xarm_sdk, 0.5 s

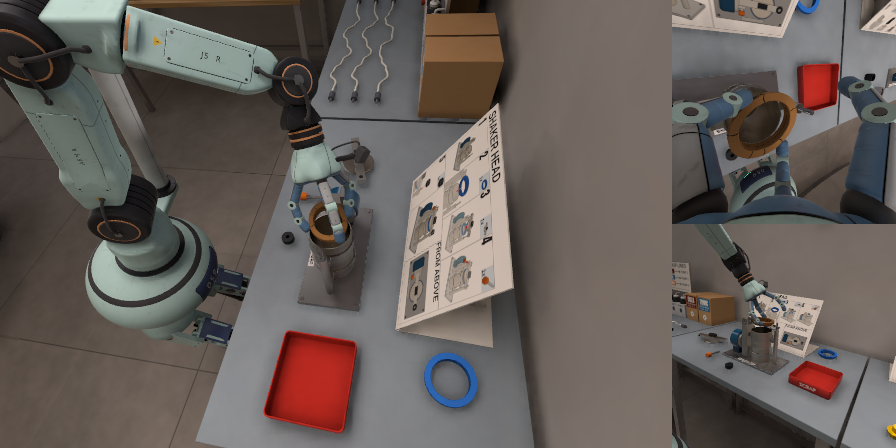R 425 -60 204, 20 -52 -83, -65 -70 28, 99, tips 0 -47 144, 63 36 147, -47 24 147. Camera 506 -439 731, -11 58 -81, 99 6 -9
arm.set_servo_cartesian([424.9, -60.0, 203.7, 161.3, -28.9, -33.5])
arm.set_gripper_position(593)
arm.move_thumb(0.0, -47.2, 144.4)
arm.move_index(62.5, 36.3, 146.9)
arm.move_middle(-47.4, 24.3, 147.2)

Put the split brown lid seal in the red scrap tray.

arm.set_servo_cartesian([436.8, -64.6, 248.0, 161.3, -28.9, -28.3])
arm.set_gripper_position(505)
arm.move_thumb(0.0, -41.2, 143.7)
arm.move_index(62.4, 36.2, 146.9)
arm.move_middle(-40.1, 17.3, 146.2)
